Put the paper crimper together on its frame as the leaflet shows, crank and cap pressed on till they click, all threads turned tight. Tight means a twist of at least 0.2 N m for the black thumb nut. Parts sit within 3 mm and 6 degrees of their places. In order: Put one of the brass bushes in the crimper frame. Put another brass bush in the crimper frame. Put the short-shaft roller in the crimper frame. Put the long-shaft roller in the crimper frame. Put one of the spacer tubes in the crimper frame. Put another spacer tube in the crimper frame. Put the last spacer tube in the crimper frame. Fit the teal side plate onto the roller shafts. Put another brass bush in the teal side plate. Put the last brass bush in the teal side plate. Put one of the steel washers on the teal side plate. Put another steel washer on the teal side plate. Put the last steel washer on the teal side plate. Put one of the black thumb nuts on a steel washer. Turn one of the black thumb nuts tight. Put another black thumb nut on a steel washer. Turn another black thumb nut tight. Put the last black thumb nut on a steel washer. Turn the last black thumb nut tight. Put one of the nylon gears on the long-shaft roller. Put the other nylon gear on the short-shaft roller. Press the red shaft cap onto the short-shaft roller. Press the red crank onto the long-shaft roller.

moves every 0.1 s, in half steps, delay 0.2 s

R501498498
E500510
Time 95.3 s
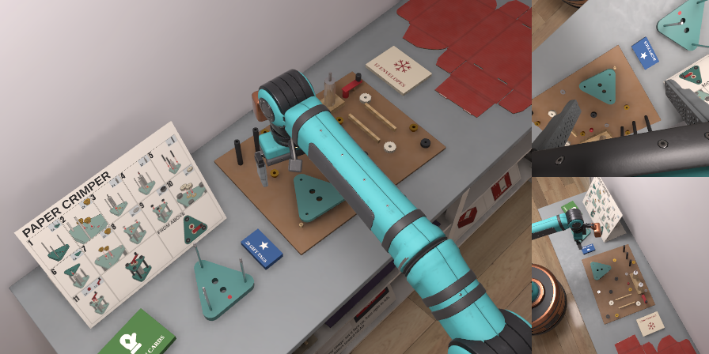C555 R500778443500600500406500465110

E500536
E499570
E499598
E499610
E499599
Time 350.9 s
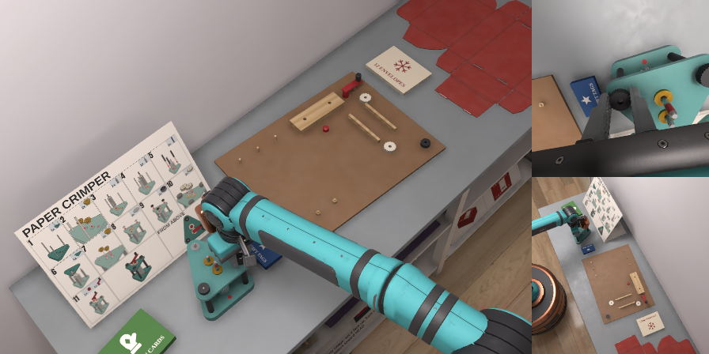C555 R469821416500600500407500464025

R503498496500642500500
R502498496500642500500
R502498498500642500500
R501498497500642500500
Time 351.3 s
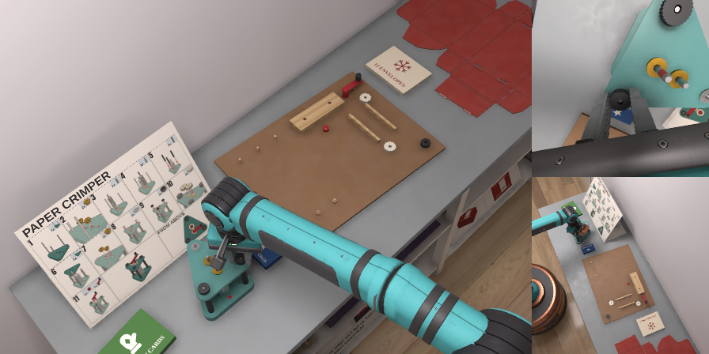C555 R469821416500600500405500531025

R502498496500642500500
R501498496500640500500
R502498497500640500500
R501498496500640500500
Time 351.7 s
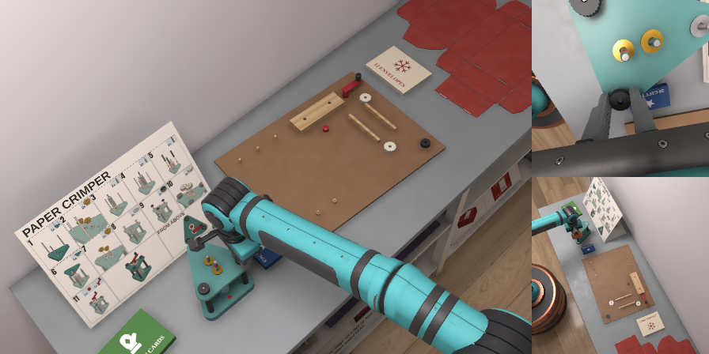C555 R470821416500600500464500593025

R501498496500634500500
R502498498500598500500
R502498498500556500500
hold
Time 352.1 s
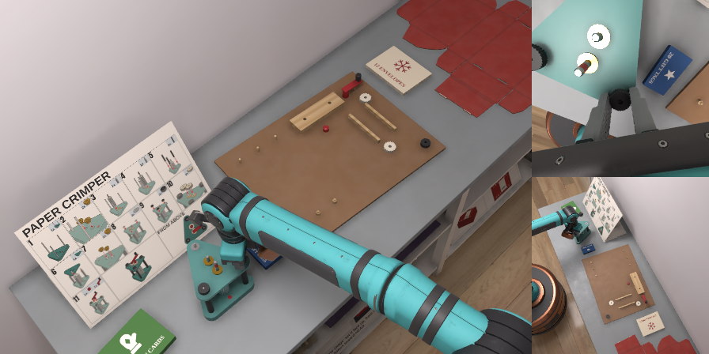C555 R470821416500600500529500596025

hold
hold
hold
R501498497500454500510
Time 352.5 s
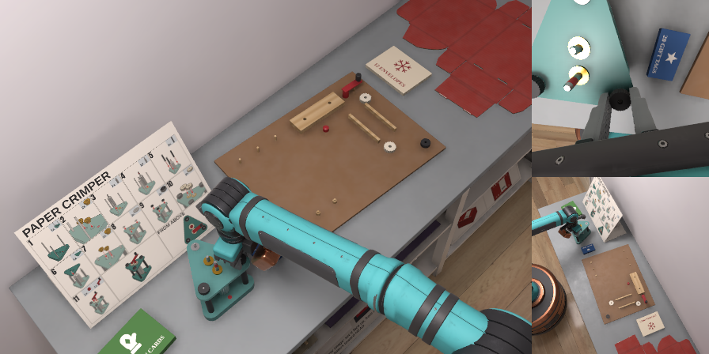C555 R470821416500600500544500590025

R501498497500406500508
R501498497500368500500
R502496499500352500500
R502496500500350500500
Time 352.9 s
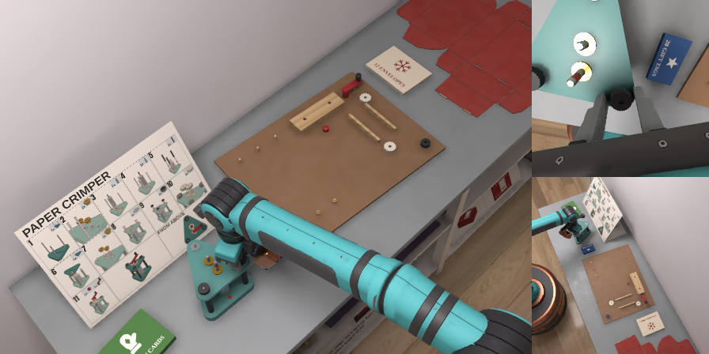C555 R469821415500600500518500598033

R502496498500348500500
R503498499500348500500
R503498499500348500500
R503498500500348500500
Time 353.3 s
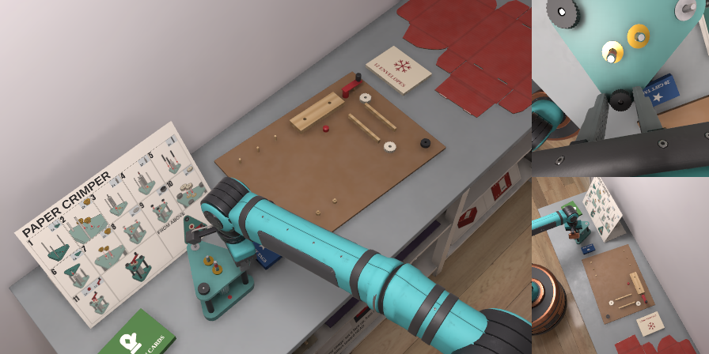C555 R469821415500600500431500573033

R502498499500350500500
R501498497500350500500
R502498498500348502500
R502498498500348502500
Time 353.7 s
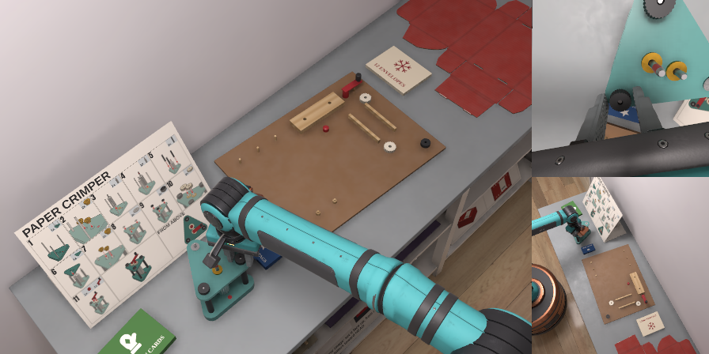C555 R469821416501600500400501508033

R504496499500348502500
R503496499500348500500
R503496500500348500500
R502498499500348500500
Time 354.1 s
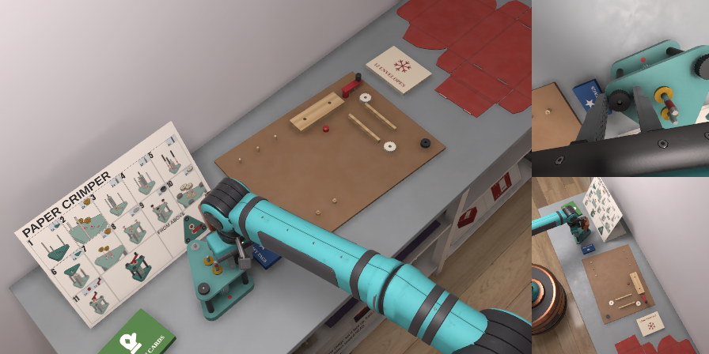C555 R469821415500600500427500431033

R502498499500350500500
R502498499500350500500
R502498500498350500500
R502498498498348500500
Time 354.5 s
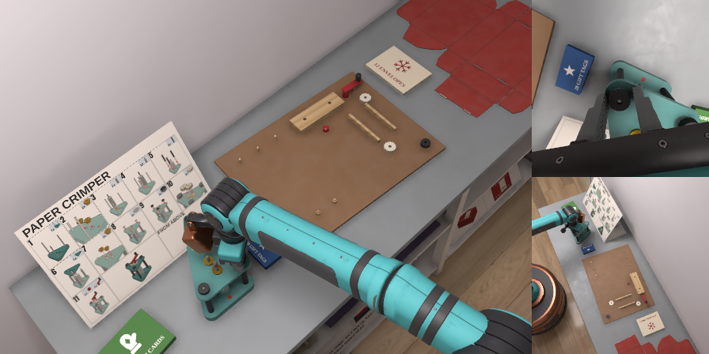C555 R469821415500600500513500401033

R503498499498348499500
R503496499500348500500
R503496500500348500500
R502496499500348500500
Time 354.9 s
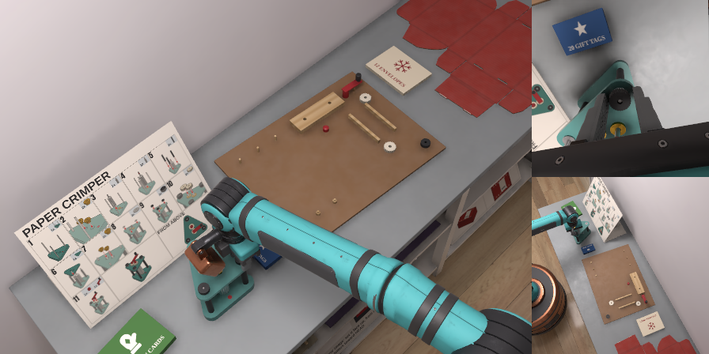C555 R469821415500600500576500435033

R502498499500348500500
R502498498500348500500
R502498498500356500500
R502498499500396500500
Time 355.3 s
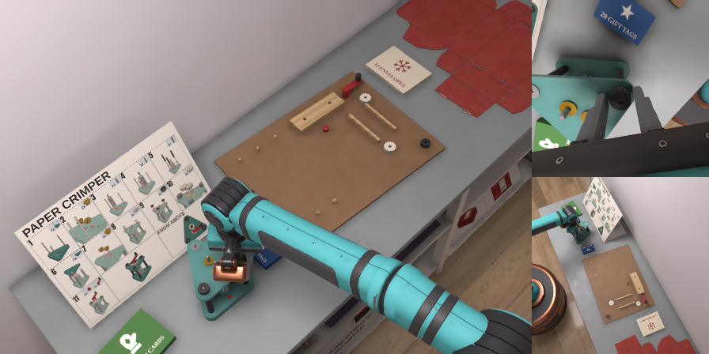C555 R469821416500600500599500513033

R503498499500440500500
hold
hold
hold
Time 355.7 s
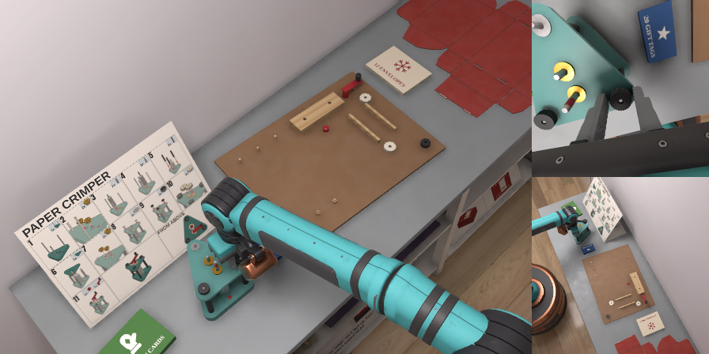C555 R469821416500600500577500563033

hold
R501498498500544500488
R501498498500588500500
R501498498500624500500
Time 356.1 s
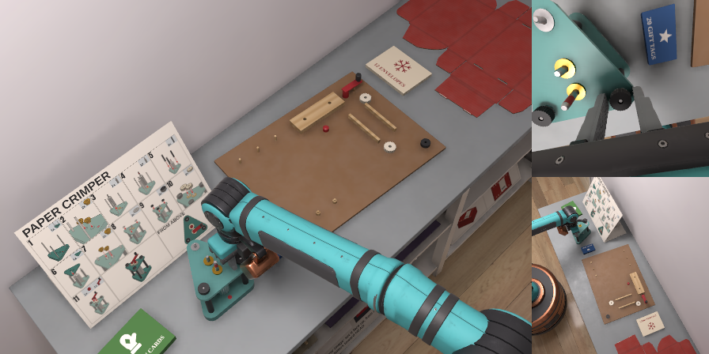C555 R469821416500600500579500562027

R501498498500638500500
R501498498500640500500
R502498498500642500500
R502496498500642500500
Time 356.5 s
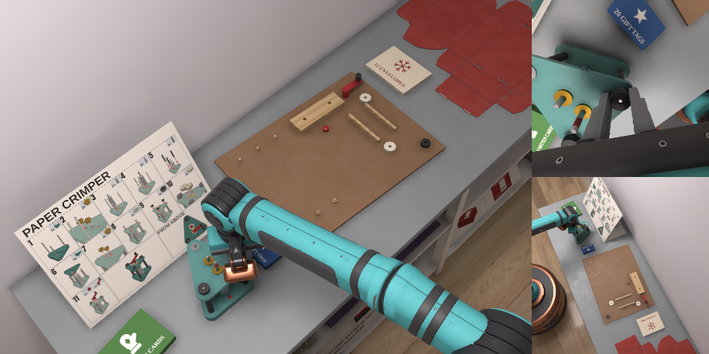C555 R469821416500600500600500496024

R501496498500642500500
R501496497500642500500
R503498498500642500500
R503498497501642501500
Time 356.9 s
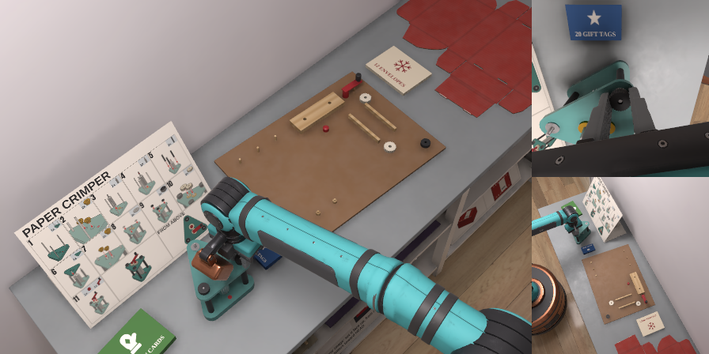C555 R469821416500600500560499420024

R502498497502640501500
R503498497500640500500
R502496498500640500500
R502496498500642500500
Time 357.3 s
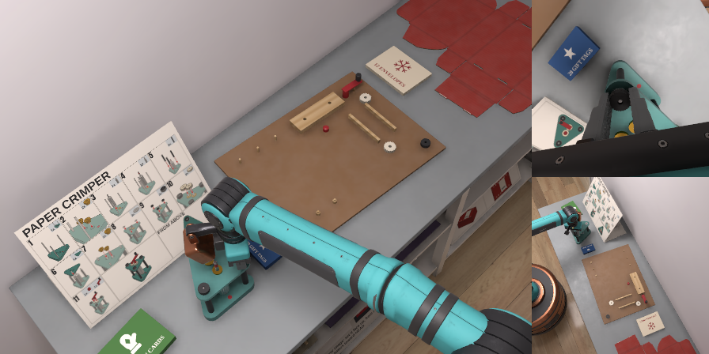C555 R469821416500600500497500400024

R503496497500642500500
R503498497500642500500
R502498496500642500500
R503496497500642500500
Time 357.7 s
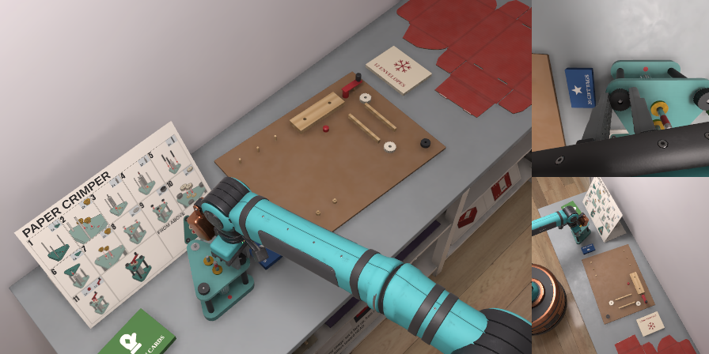C555 R469822416500600500427500431024

R502496497500642500500
R501496496500642500500
R503496496500640500500
R502496496500640500500
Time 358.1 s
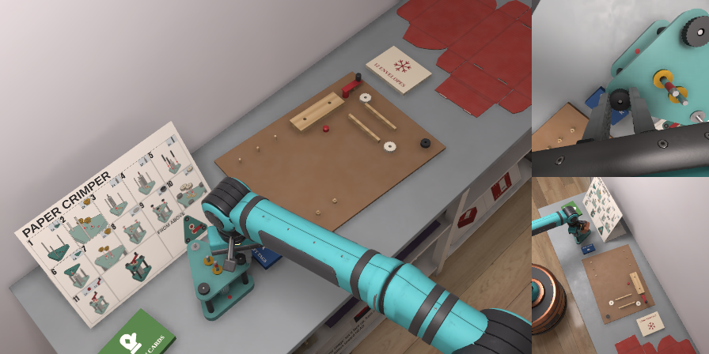C555 R469822416500600500400500503024

R502496498500640500500
R501496497500642500500
R502496496500642500500
R501498496500642500500
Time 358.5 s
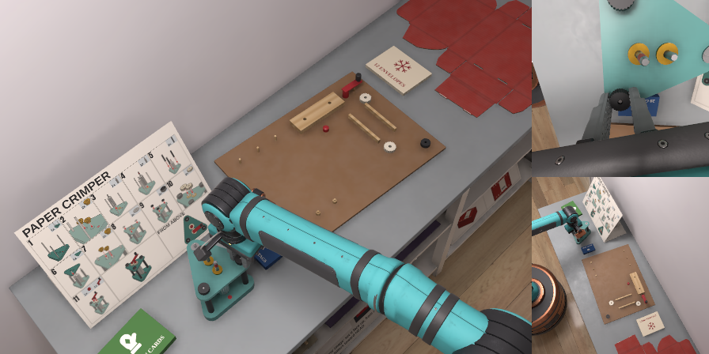C555 R470822416500600500431500572024

R502498497500642500500
R501496496500642500500
R501496496500634500500
R502496498498598500500
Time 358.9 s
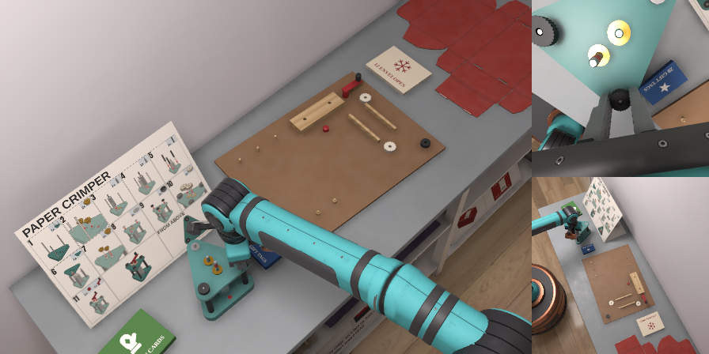C555 R470822416500600500502499600024

R502496498
hold
R501496497500506500500
hold
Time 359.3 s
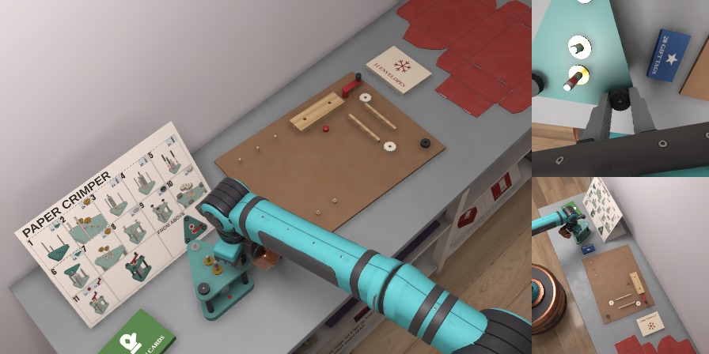C555 R470822416500600500543500590024

hold
hold
R501496497500456500509
R501496497500410500500
R501496497500374500500
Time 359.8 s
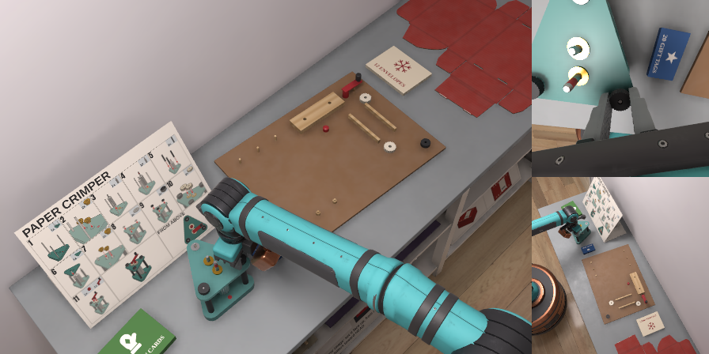C555 R470822416501600500544500590024

R502498499500360500500
R502498500500358500500
R502498500500356500500
R502498499500356500500
